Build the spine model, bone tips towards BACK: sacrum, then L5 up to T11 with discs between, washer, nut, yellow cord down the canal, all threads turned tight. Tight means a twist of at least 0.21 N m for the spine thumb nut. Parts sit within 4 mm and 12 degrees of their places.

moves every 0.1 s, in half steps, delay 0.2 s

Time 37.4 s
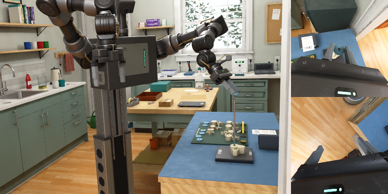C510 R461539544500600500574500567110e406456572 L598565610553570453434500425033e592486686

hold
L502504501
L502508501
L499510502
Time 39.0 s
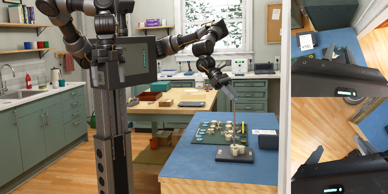C510 R460538544500600500574500567110e406456572 L597571610553570452434500425033e593491684

hold
hold
hold
hold
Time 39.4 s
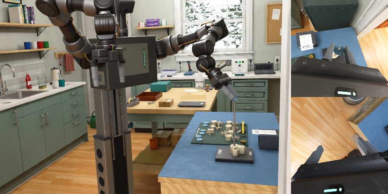C510 R461539544500600500574500567110e406456572 L597571610553570453434500425033e593491684

hold
hold
L503500499
L503502499
L502504501
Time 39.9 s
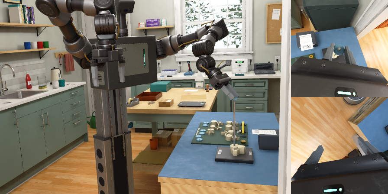C510 R461539544500600500574500567110e406456572 L597571610553570453434500425033e593491684

L500508500
L500506500
hold
hold
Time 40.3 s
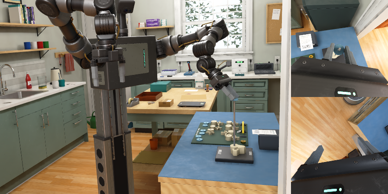C510 R461539544500600500574500567110e406456572 L597572610553570453434500425033e593492684

L500518500
L500542500
L500572500
L502590501
L500604500
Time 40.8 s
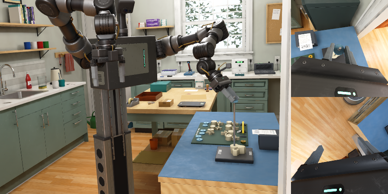C510 R460539544500600500574500567110e406456572 L597577610553570453434500425033e594497683

L500606500500500500500e499572483
L500606500
L499604502
L499604502
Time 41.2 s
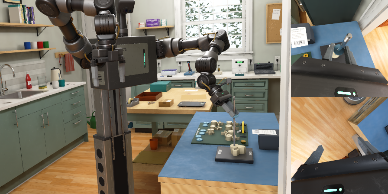C510 R461539544500600500574500567110e406456572 L598595610553571453434500425033e594508681

L500602500e499588506
L502596501e497580508
L501584503e492566505
L499558502e492546502
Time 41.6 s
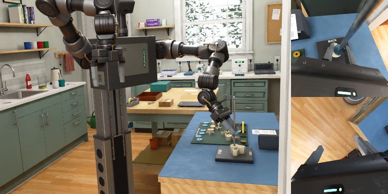C510 R461539544500600500574500567110e406456573 L597617610553571453434500425033e593527680

L499536502500500500512e497532505
Le500518507
L500504500
L500502500
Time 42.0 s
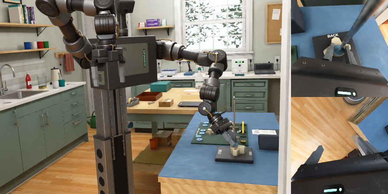C510 R461539544500600500574500567110e406456572 L598628610553571453434500425035e592534681

hold
hold
L489488510
L476470520
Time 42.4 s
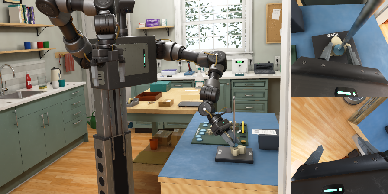C510 R460539544500600500574500567110e406456572 L597628610553571453434500425045e592535681

L460444538
L447428554e513474513
L456428574e518474521
L479438591e522474533
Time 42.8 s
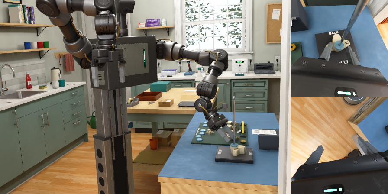C510 R461539544500600500574500567110e406456572 L592621615553571453434500425045e594533683

L514468606e538482568
L542496614500500500513e550488609
L560516615e554492644
L563522615e546494668
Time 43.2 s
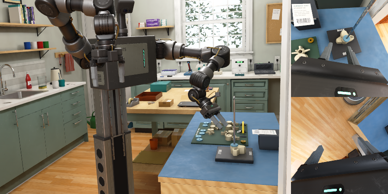C510 R460539544500600500574500567110e406456572 L591612636553571453433500425045e602527696

L557522613e534512695
L549522615e511536714
L545520617500500500500e488544712
L542518622e470534696
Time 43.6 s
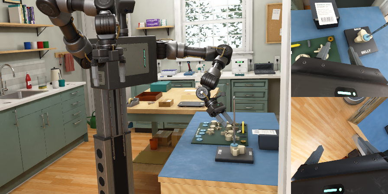C510 R461539544500600500574500567110e406456572 L603617657553571453434500425058e609530731

L537518626e459520672
L529518628e455504644
L521520629e451496628
L517520628
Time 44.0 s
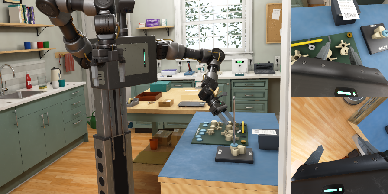C510 R461538544500600500574500567110e406456572 L609620679553571454434500425058e605534758

L515520627
L515516620
L513514597
L509512569
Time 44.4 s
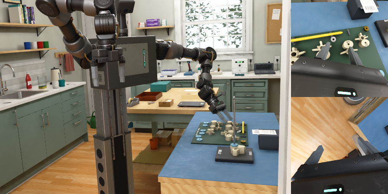C510 R461539544500600500574500567110e406456572 L613624706553571453434500425058e594530784

L506506536
L502504515
hold
hold
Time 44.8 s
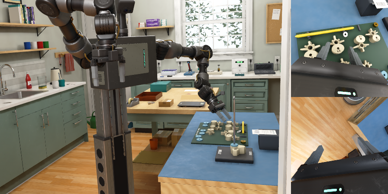C510 R461538544500600500574500567110e406456572 L615626716553571453434500425058e592528789

hold
L503516495
L508532491
L510544487
